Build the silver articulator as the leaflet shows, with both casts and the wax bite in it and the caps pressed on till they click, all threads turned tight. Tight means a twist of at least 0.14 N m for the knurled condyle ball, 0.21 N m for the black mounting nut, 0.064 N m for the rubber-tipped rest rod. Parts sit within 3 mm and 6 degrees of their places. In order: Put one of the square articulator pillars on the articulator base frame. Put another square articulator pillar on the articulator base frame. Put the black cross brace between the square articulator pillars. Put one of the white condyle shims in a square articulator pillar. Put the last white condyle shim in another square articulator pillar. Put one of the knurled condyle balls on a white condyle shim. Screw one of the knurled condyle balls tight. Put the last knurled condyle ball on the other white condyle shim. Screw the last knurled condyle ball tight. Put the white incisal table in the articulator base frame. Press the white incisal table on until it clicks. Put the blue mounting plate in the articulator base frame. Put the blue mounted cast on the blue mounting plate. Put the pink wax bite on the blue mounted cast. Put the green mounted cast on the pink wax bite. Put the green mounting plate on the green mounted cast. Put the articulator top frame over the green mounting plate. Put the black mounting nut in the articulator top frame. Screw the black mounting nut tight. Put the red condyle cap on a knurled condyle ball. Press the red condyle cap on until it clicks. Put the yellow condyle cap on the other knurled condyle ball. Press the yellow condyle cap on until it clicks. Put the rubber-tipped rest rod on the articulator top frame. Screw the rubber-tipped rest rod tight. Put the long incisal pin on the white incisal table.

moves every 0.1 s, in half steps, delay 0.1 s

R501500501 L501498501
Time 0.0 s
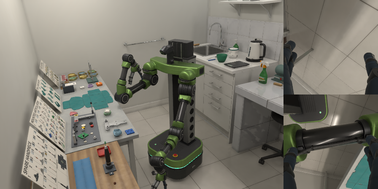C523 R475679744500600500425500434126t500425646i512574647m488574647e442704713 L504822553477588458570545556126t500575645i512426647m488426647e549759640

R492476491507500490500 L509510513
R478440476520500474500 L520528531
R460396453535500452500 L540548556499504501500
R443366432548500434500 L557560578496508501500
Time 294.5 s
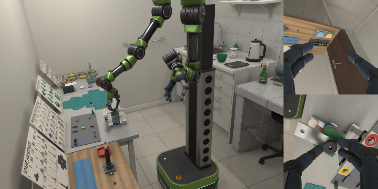C523 R434691635499600497449497414027t500477646i512522647m488521647e486599673 L530619506476579443564469430067t500542645i512458647m488459647e573628610

R501498504501356501500
R501498504501356501500
R501498504501356504500
R500498503501354504500
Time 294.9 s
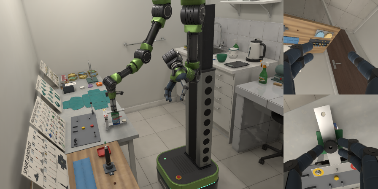C523 R434691635502600497531497405027t500477646i512522647m488521647e498610678 L530619506476579443564469430067t500542645i512458647m488459647e573628610

R500498503500354503500
R500498503500354503500t500499500m500501500
R500498503498356504500
R500498503497356503500
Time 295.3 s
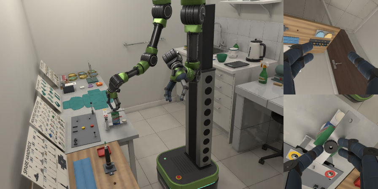C523 R434691635504600500592497460028t500477646i512522647m488522647e509619688 L530619506476579443564469430067t500542645i512458647m488459647e573628610

R500498500497360503500
R500500500496366504500
R499500499496394504500
R497498500496436504500
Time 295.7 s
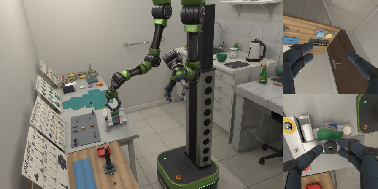C523 R434691635503600502593497536028t500477646i512522647m488522647e514623696 L530619506476579443564469430067t500542645i512458647m488459647e573628610

Ri500501500
hold
R501500501497498500500
hold
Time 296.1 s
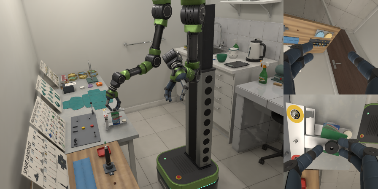C523 R434691635502600501588498547029t500477646i512522647m488522647e515623697 L530619506476579443564469430067t500542645i512458647m488459647e573628610

hold
R501498501500502500500t500505500i500495500m500495500
R501500501500510500500
R501500501500544500500t500505500i500495500m500495500
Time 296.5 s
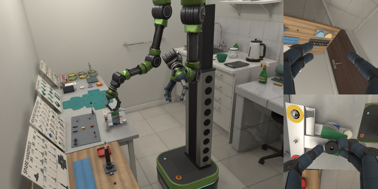C523 R434691635502600501589498546023t500480646i512520647m488520647e515623697 L530619506476579443564469430067t500542645i512458647m488459647e573628610

R503500503500580500500t500505500i500494500m500499500
R503498503500612500500t500502499i500499499m500498499
R503498503500632500500t500507497i500496498m500494498
R500500503501642501500t500512495i500493497m500491497
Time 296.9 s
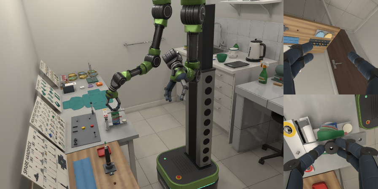C523 R434691635503600499600497492020t500480646i512517646m488518647e512621693 L530619506476579443564469430067t500542645i512458647m488459647e573628610

R500498503501646501500t500514495i500491497m500490497
R500498503503648500500t500513495
R503496503503648500500m500490497
R503496503503648500500
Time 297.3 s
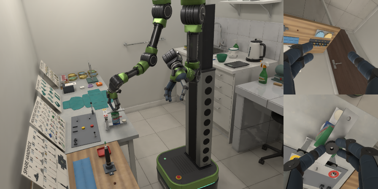C523 R434692635501600497559497419018t500482645i512517646m488518647e503614682 L530619506476579443564469430067t500542645i512458647m488459647e573628610

R503498503501648499500
R503498503503646497500
R503496503502646496500
R504496504502648496500
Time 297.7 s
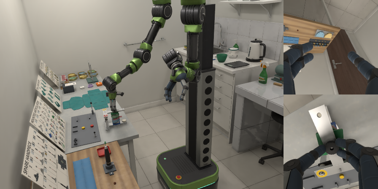C523 R434692635499600497478497403018t500482645i512517646m488518647e490603673 L530619506476579443564469430067t500542645i512458647m488459647e573628610

R506496503500648497500
R506496503500648497500
R506496503499648496500
R504496502497648497500
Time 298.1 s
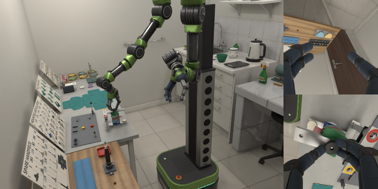C523 R434692635497600500412497453018t500482645i512517646m488518647e482597674 L530619506476579443564469430067t500542645i512458647m488459647e573628610

R504498502497648497500
R504498502496648498500
R503498500496646498500
R503496500496626498500
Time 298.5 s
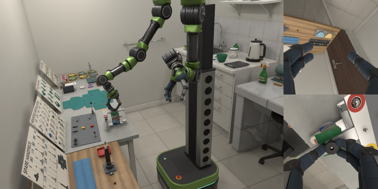C523 R434692635497600502407497536018t500482645i512517646m488518647e488607685 L530619506476579443564469430067t500542645i512458647m488459647e573628610

R503496500496594498500
R503498500496558498500
hold
hold
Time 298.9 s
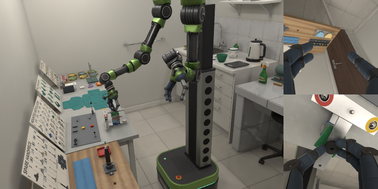C523 R434692635499600502430498572018t500482645i512517646m488518647e494613690 L530619506476579443564469430067t500542645i512458647m488459647e573628610

hold
hold
R503496503499486501500t500511496i500490497m500489496
R503496503500470500500
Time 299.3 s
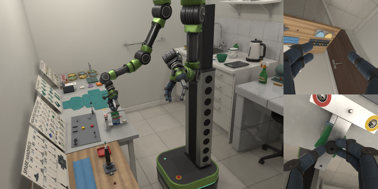C523 R434692635499600501430498571018t500482645i512517646m488518647e494613690 L530619506476579443564469430067t500542645i512458647m488459647e573628610

R501496501500458500500
R501496501500456500500
R501496501500468500500
hold
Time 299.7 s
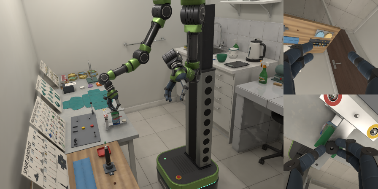C523 R434691635499600501416498554018t500482645i512517646m488518646e491610687 L530619506476579443564469430067t500542645i512458647m488459647e573628610

hold
hold
hold
R503494503499498499500t500506498i500495498m500495498
R503492503499490499500t500499500i500499500m500499500
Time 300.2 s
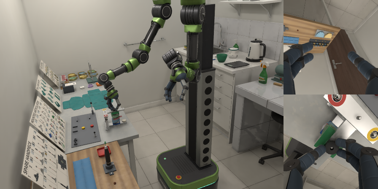C523 R434691635499600501414498551018t500482645i512517647m488518646e491610687 L530619506476579443564469430067t500542645i512458647m488459647e573628610

R501492504499454499500t500499500i500502500m500501500
R501492504499412501500t500498500i500503500m500503500
R500494503500380500500t500498500i500503500m500503500
R503494503500366500500
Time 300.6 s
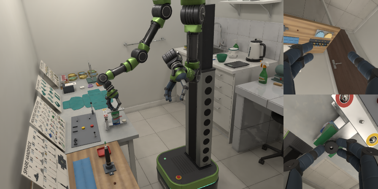C523 R434691635498600500403498522023t500480645i512520647m488520647e486604682 L530619506476579443564469430067t500542645i512458647m488459647e573628610

R503496503501362499500
R504496504503362497500t500499500m500501500
R504496504503360497500
R504498504501368499500
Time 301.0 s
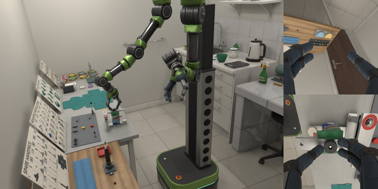C523 R434691635499600499416499445027t500478645i512521647m488522647e482595672 L530619506476579443564469430067t500542645i512458647m488459647e573628610

R505498506501406499500
R504498504503448500500i500501500
hold
hold
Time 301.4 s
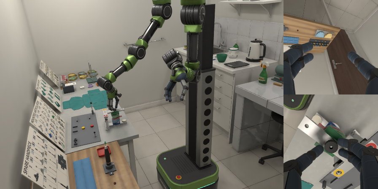C523 R434690635501600500454500411027t500477645i512522647m488522647e485597671 L530619506476579443564469430067t500542645i512458647m488459647e573628610

hold
Rt500499500
Rt500504500i500494500m500495500
hold
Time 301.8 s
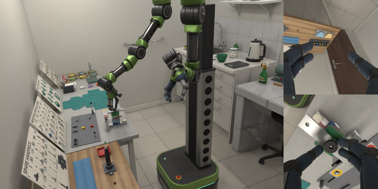C523 R434691635500600500455500411028t500477645i512522647m488522647e485597671 L530619506476579443564469430067t500542645i512458647m488459647e573628610

Rm500495500
Rt500499500i500494500m500495500
Rt500499500i500499500m500495500
Rt500504499i500497499m500497499
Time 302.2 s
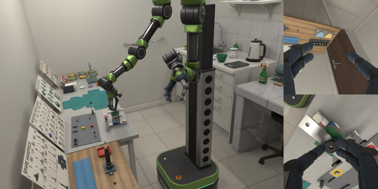C523 R434690635500600500455500411020t500479646i512516647m488517647e485597671 L530619506476579443564469430067t500542645i512458647m488459647e573628610

Rt500511496i500494497m500495497
Rt500516494i500489496m500491496
R503500506499502501500t500513495i500491496
R501506504499506501500t500505499i500495498m500495499
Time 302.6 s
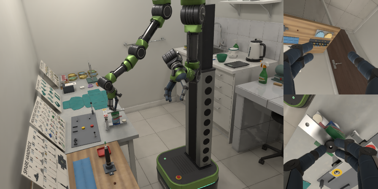C523 R434690635500600500455500411009t500487643i512513646m488513645e485597671 L530619506476579443564469430067t500542645i512458647m488459647e573628610

R503510503499532501500m500497499
R503510503500572500500t500503500i500496499
R504510504499594499500i500495499m500496499
R504510504499592499500t500505499
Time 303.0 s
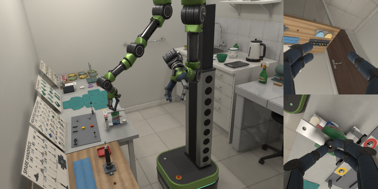C523 R434690635499600500430499429010t500486643i512513646m488513645e479590669 L531619506476579443564469430067t500542645i512458647m488459647e573628610

R504510504499578499500i500494498m500495498
R505510506499568499500t500506498m500494498
R505510506497564500500t500507498i500493498
R505510506499562501500t500508497i500493497m500493498
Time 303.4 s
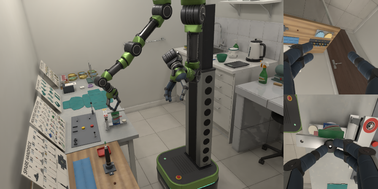C523 R434690635500600500407500465010t500486643i512513646m488513645e479593673 L530619506476579443564469430067t500542645i512458647m488459647e573628610

R504510504499562501500
R506510503500562500500t500510496i500491496m500492497
R506510503499562499500
R506510503499562499500
